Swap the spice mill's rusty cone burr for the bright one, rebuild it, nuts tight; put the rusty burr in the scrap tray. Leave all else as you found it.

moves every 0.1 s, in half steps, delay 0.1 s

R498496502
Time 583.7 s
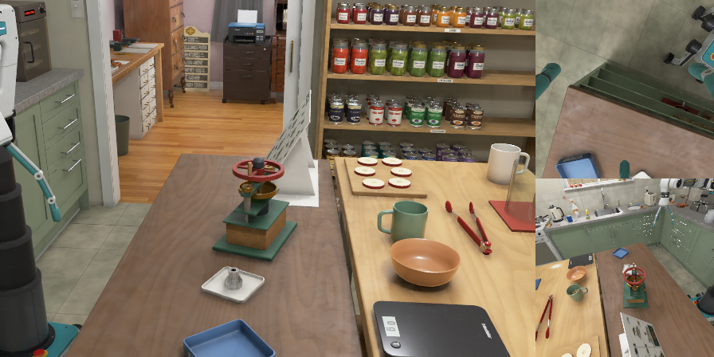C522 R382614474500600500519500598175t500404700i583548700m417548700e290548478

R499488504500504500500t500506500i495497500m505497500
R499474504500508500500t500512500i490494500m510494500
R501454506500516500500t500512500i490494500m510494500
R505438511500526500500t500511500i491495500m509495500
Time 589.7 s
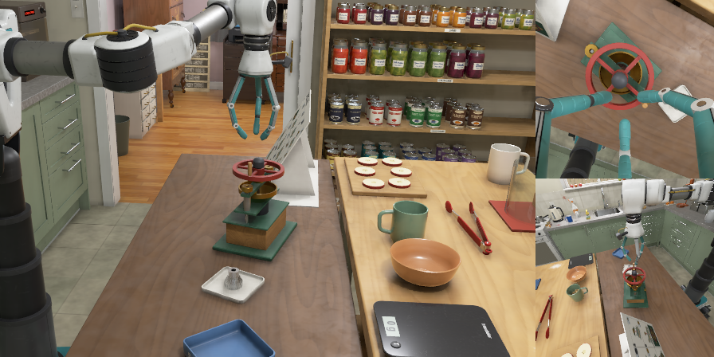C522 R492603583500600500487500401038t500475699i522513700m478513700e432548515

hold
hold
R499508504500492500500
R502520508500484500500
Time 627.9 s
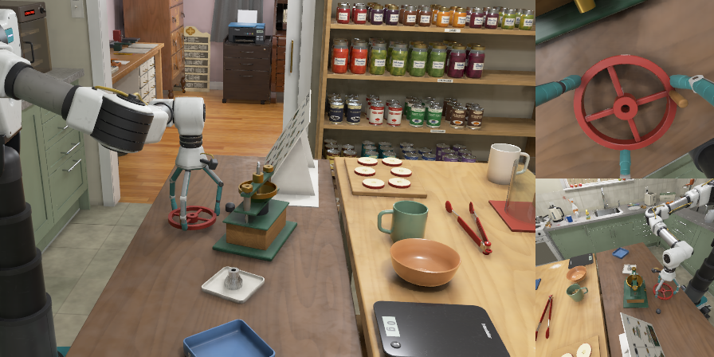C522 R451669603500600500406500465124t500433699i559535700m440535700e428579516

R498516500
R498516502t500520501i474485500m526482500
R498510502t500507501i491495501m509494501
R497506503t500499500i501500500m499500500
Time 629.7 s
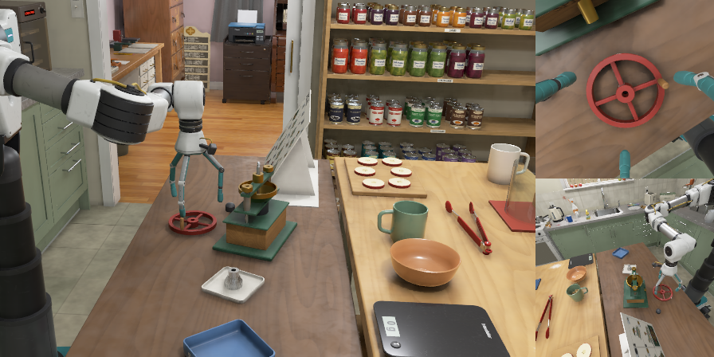C522 R451654603501600500403501474130t500430699i563536699m438536699e430572514

R508410498498546500500t500513500i489494500m512493500
R512414497498550502500t500513500i489494500m511493500
R516416497498552500500t500512500i489494500m511493500e505460495
R519420494500554500500t500512500i489494500m511494500e505458495
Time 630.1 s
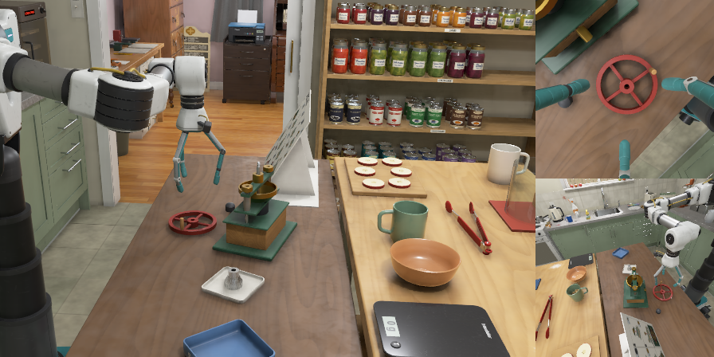C522 R453639602500600500400500502096t500447699i548528699m453527699e431566513

R523422493500556500500t500512500i489494500m511494500
R526428490500558500500t500512500i490494500m511494500
R532430489500558500500t500512500i490494500m510494500
R538438486498560500500t500512500i490494500m510494500
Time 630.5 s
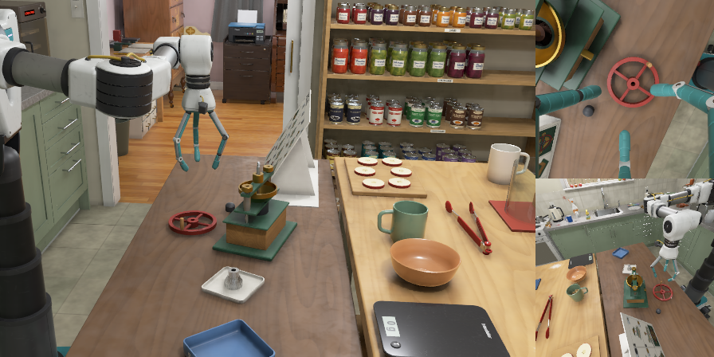C522 R458627600500600500406500535064t500463699i535520699m466519699e431559513

R544440484500560500500t500510500i490494500m510494500
R550448483500560500500t500505500i496497500m504498500
R557454481500558500500t500502500i496497500m504498500
R563462478500558500500t500503499i496498499m503498499
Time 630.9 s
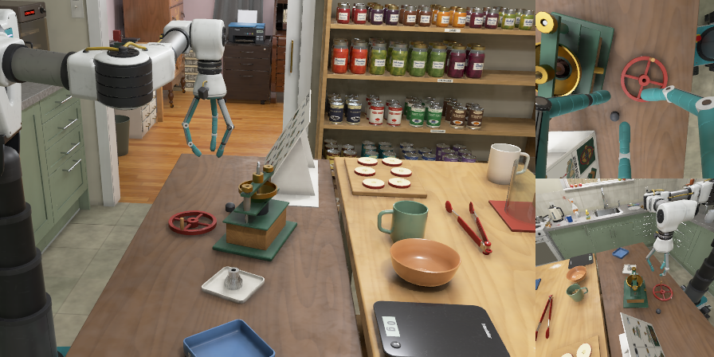C522 R466618597500600500424500565045t500472699i526515699m475515699e432555513

R565468478500556500500t500511497i486492496m513492496
R568476475500556500500t500501500i498499500m501499500e504482509
R570482474500554498500t500496502i503502502m497502502
R574490472498552498500
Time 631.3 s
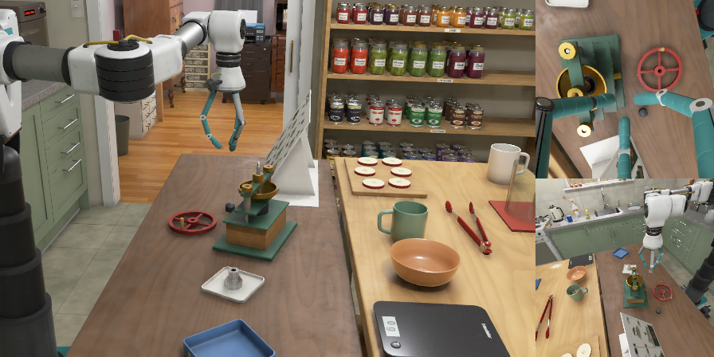C522 R478614593500600500450500586036t500475699i521512699m479512699e432552514

R572494474500548498500
R568496475500540498500
R559498479500532498500
R546504484500524498500
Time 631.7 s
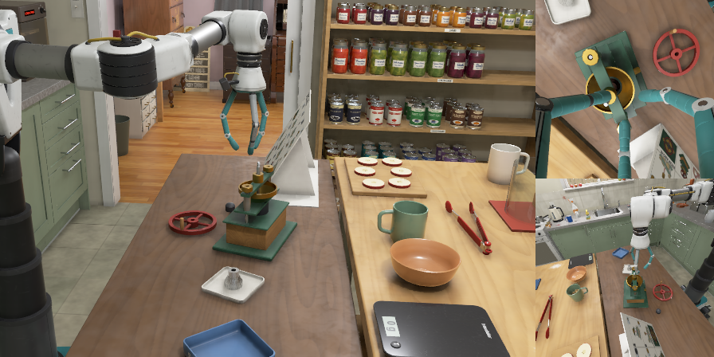C522 R490613588500600500473500596041t500473700i523514700m477513700e433552517

R532510489500518498500
R517514494
R506514499500506500500
hold
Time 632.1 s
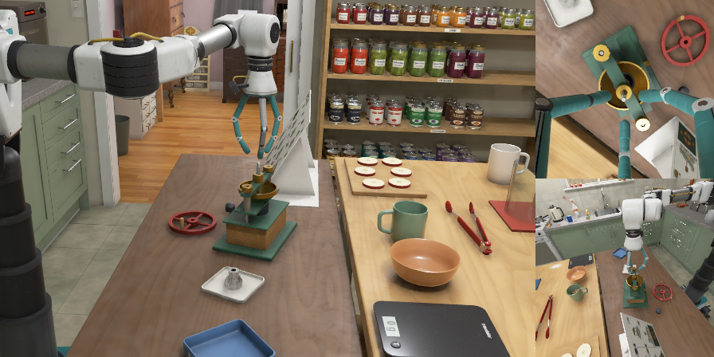C522 R495616586500600500481500598041t500473700i523514700m477513700e433553518

hold
hold
hold
R498516502
R498534502
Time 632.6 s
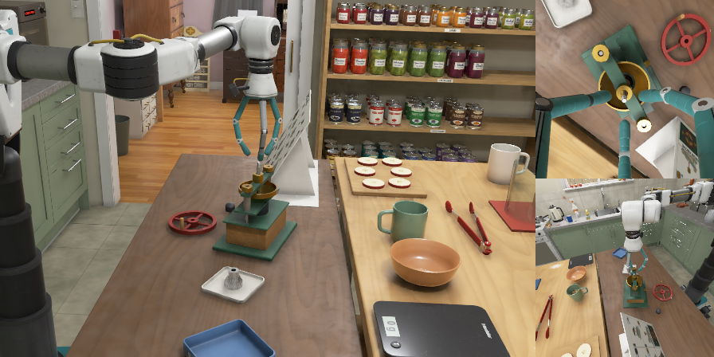C522 R495617586500600500481500598041t500473700i523514700m477513700e433553519

R498558502e498524498
R498570502t500504500i497498500m503498500
R498564500t500506500i492495500m507496500
R498548500t500506500i495497500m505497500
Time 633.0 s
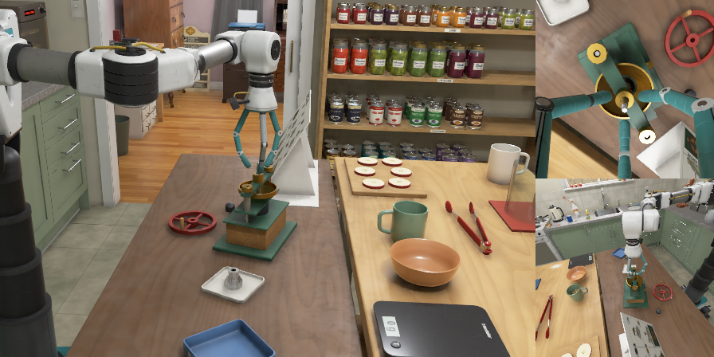C522 R495628586500600500481500598033t500477700i520512700m480511700e433558519

R497526503t500506500i495497500m505497500
R497512503t500503499i497498499m502499499
Rt500507498i491495497m508496498
Rt500509497i488493496m511494496
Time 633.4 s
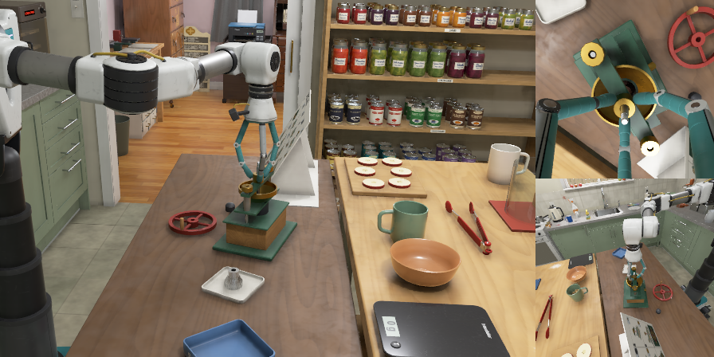C522 R495631586500600500481500598023t500482699i516509699m485509699e433560519

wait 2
R498482500m510494497
R498464500
R497438503
R497420503500502498500
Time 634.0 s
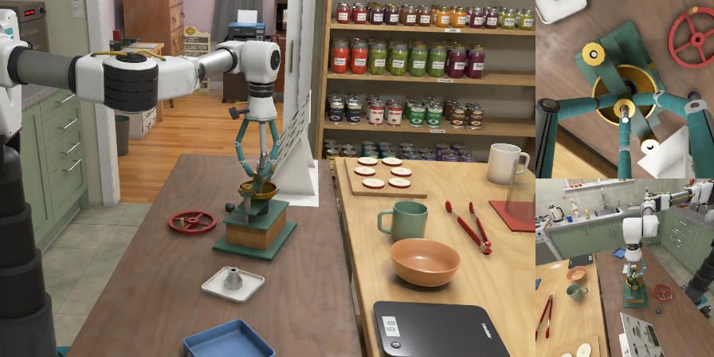C522 R495628586500600500481500598022t500483699i516509699m485509699e433558518

R498410500500504500500
R503410495500510500500
R511430477498518500500t500509497i487493496m511492496
R526452458498528500500t500510497i486492495m513491495
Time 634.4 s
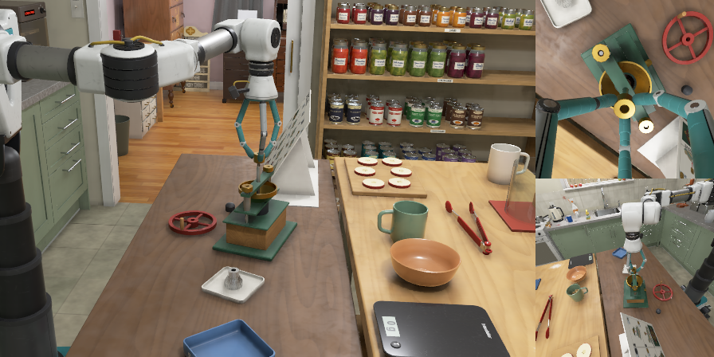C522 R496614586500600500485500599022t500483699i515509699m485509699e433551518

R541476427500544500500t500512496i485491494m514491494
R557492406500560500500m515491494e492488475
R563512394500572500500
R561530395500580498500
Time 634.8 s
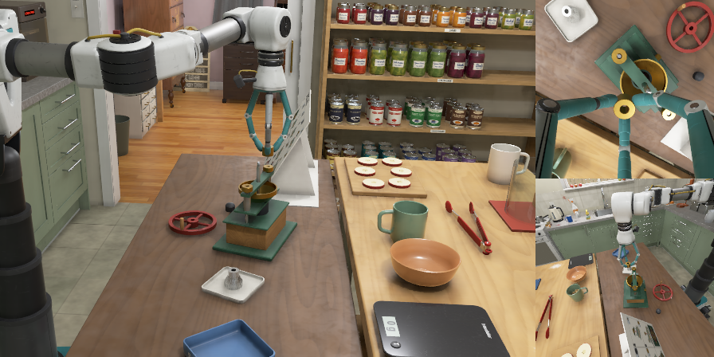C522 R503611573500600500512500599022t500483699i515509699m485509699e432549515

R554556408500586498500
R548576420500590498500
R539592434498590500500
R531604446498590498500
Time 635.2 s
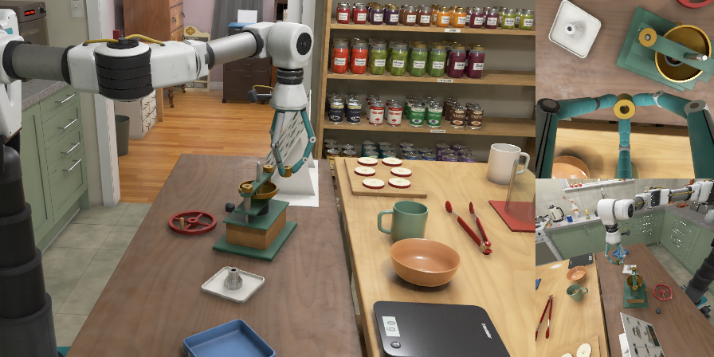C522 R513621558500600500558500581022t500483699i515509699m485509699e432555514

R524612460498588498500e498552517
R517618468500588498500e498554519
R511626477500584498500e498558527
R507630484500578498500
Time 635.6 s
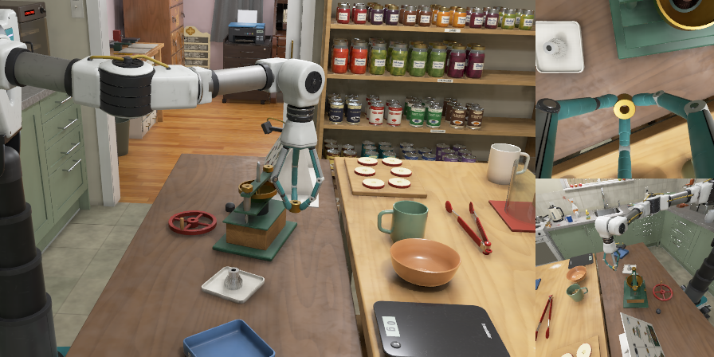C522 R518643550499600500593501536022t500483699i515509699m485509699e432564517

R504626491500566498500
R501614496500554498500
R498588498500536498500
R496560501
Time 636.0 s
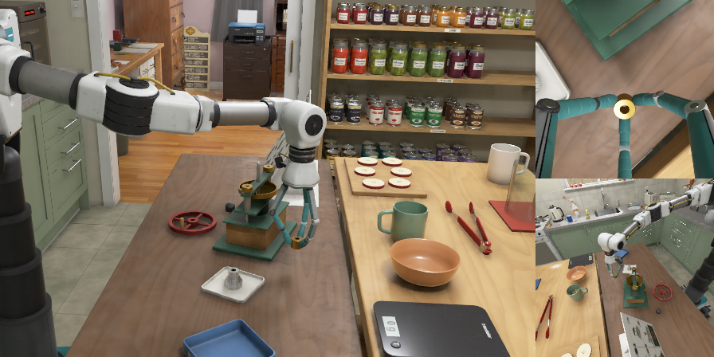C522 R519662548499600500600501504022t500483699i515509699m485509699e431574523

R496530501
R496512501
hold
hold
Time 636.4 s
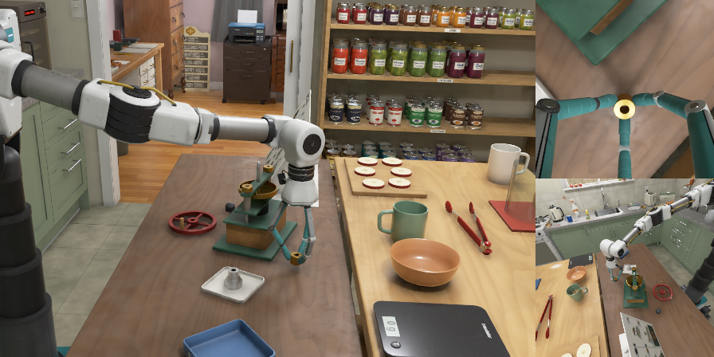C522 R519668548500600500600500499022t500483699i515509699m485509699e431576525

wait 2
Rt500510497i485490494
R494494501
R492494502
hold
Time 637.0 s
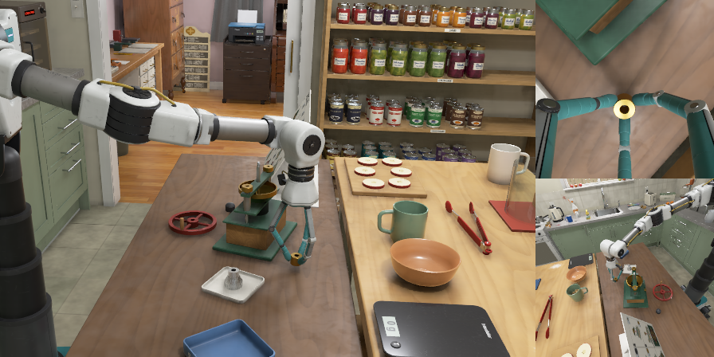C522 R519668548500600500600500499022t500483699i515508699m485508699e431576525

hold
hold
hold
R496504501
R496512501
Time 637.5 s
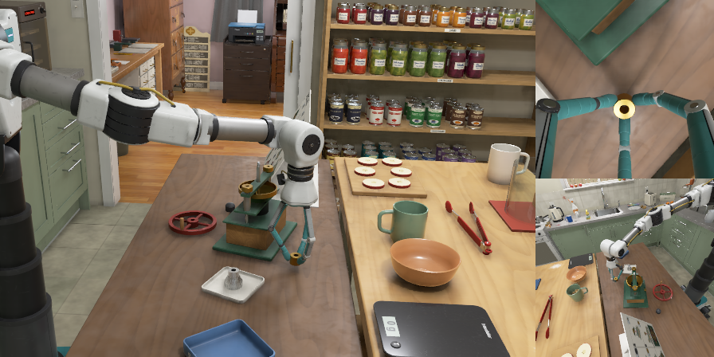C522 R519668548500600500600500499022t500483699i515508699m485508699e431577524

R496518501
R494516501t500508498i489493496m511493496
R494510501t500503499i496498499m504497499
R495504503t500499500i501500500m499500500
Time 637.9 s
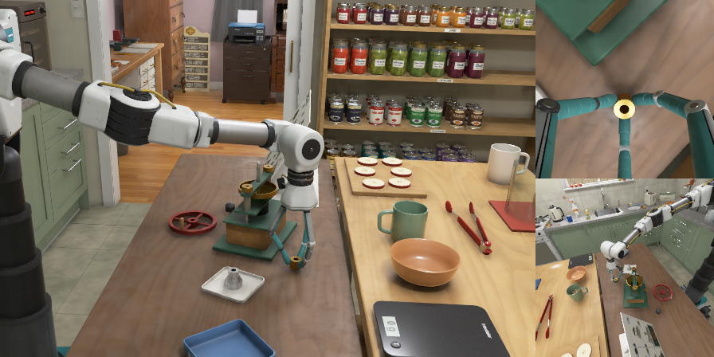C522 R519671548500600500600500499022t500482699i515508699m485508699e430578526

Rt500499500i501501500m499501500
Rt500499500i501501500m499501500
Rt500498500i502501500m498501500
Rt500494500i505503500m495503500
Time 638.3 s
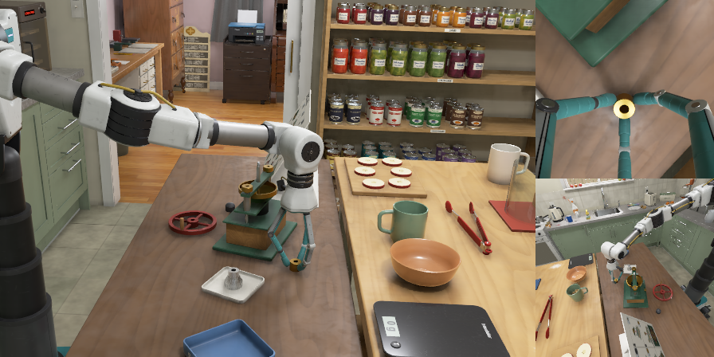C522 R519672548500600500600500499026t500480699i517510700m483510699e430578527

Rt500494500i506503500m494503500
Rt500495500
Ri502501500m498501500
R494486501
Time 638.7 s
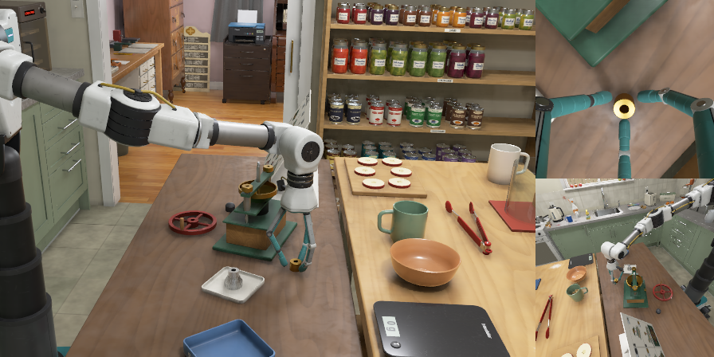C522 R519672548500600500600500499040t500474699i523513700m477513700e430578527

R494468501
R496434501500506500500e504468472
R494398501500512500500
R495368505500528500500
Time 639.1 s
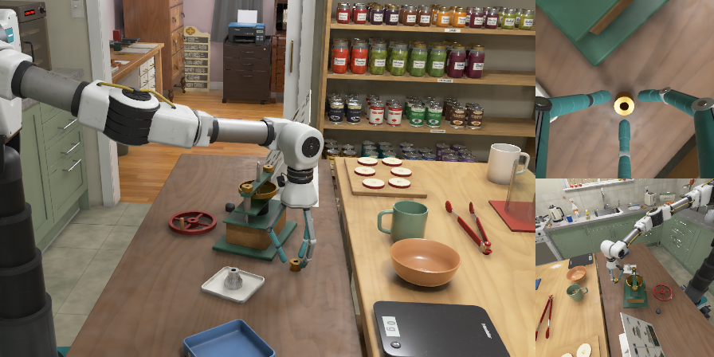C522 R519666548500600500600500498040t500473699i523513700m477513700e431574522

R490354512500544500500
R489354523500558500500
R485358534500568502500e507438492
R482368547500574502500
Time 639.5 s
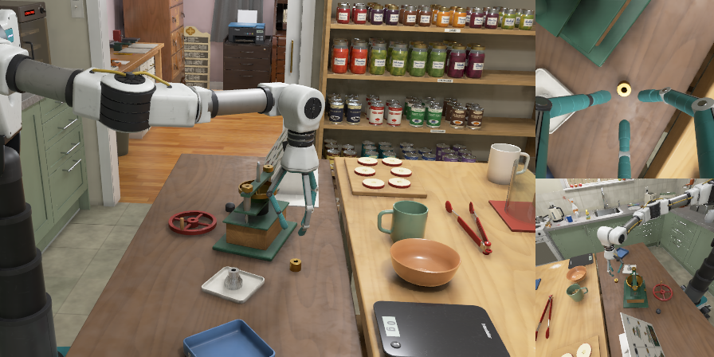C522 R518642550501600500596499472041t500473699i523513700m477513700e431564515

R478378560500580502500
R472394578500582500500
R469408593500586500500
R464428606500586500500e512472545
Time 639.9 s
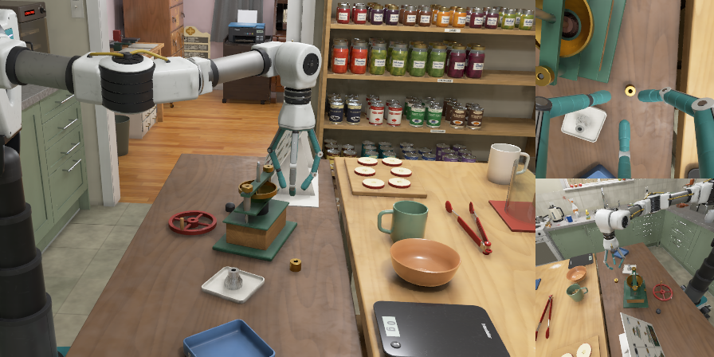C522 R514621562501600500569499428041t500473699i523513700m477513700e433557518

R462448617500586502500
R459466624500584502500
R457482630500582500500
R459496630500576500500
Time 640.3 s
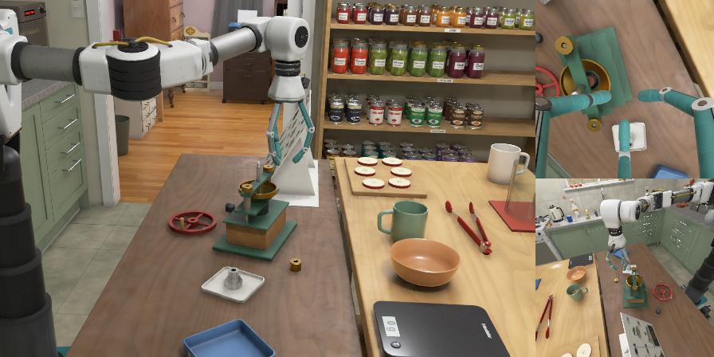C522 R509614580500600500532500405041t500473699i523513700m477513700e435554528

R458506626500570500500e506504574
R464524606500560500500e502512563
R473546582500550500500
R482558551500536500500
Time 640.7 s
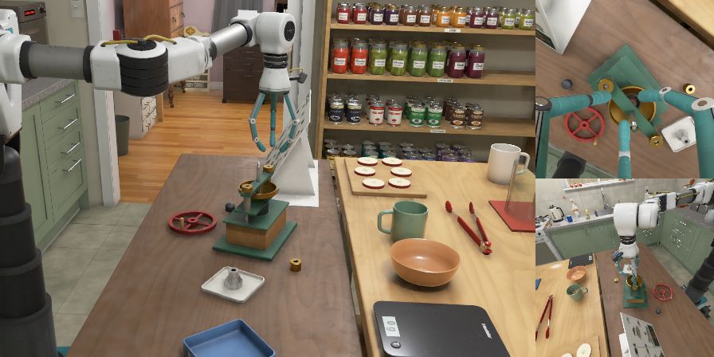C522 R503616600500600500493500400041t500473699i523513700m477513700e435556539

R489556525500522500500
R494538510500512500500
hold
hold
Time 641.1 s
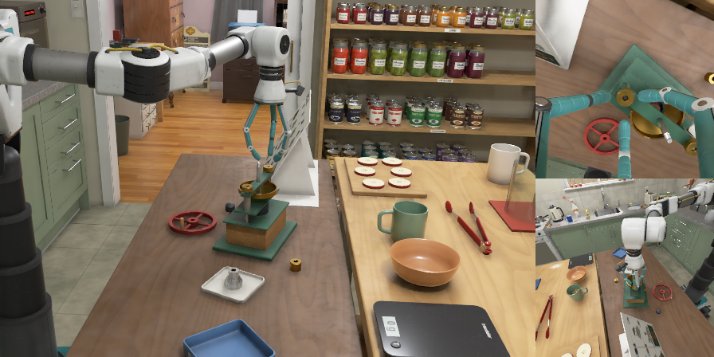C522 R501625604500600499479499402041t500473699i523513700m477513700e435561541

hold
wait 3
R498500502
hold
R498500502
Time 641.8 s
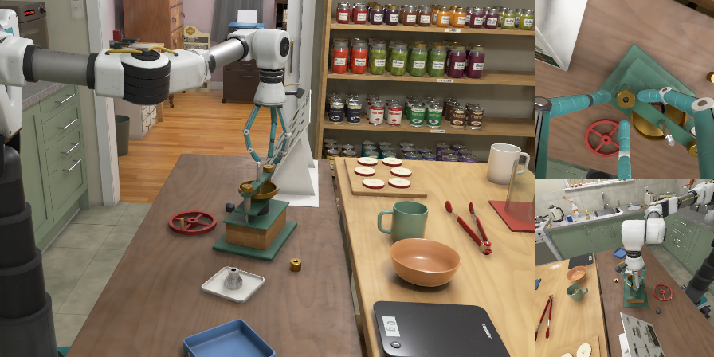C522 R501626604500600500479500402041t500473699i523513700m477513700e435561541

hold
hold
R498512500
R498524498t500502500i497499500m503499500
R498534498t500508500i495497500m505498500
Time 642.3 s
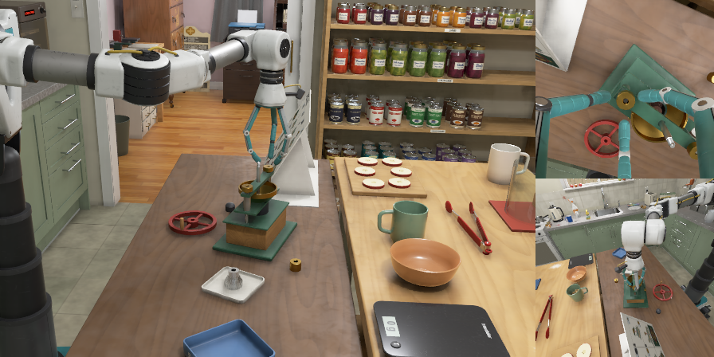C522 R501629604500600500479499402037t500475699i521512700m478512700e435562541

R498530498t500510500
R498520500t500505500i495497500m504497500
Rt500500501i496498500m504497500
Rt500504499i495497498m505497498
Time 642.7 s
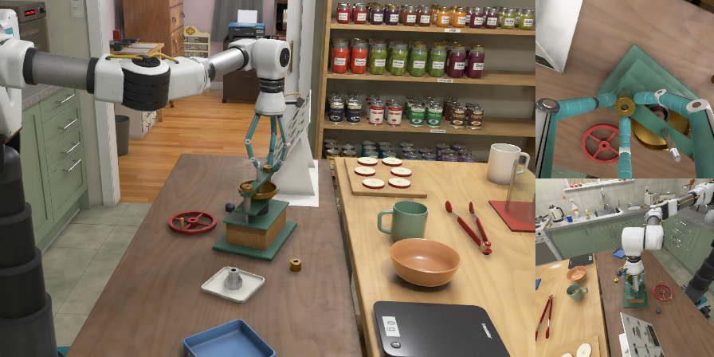C522 R501632604500600500479500402026t500481700i516509700m483510700e434564541

Rt500510497i489494496m511494496
Rt500512496i487493495m513493495
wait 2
R498496500500452498500t500509497
R498496500500404500500e500488498
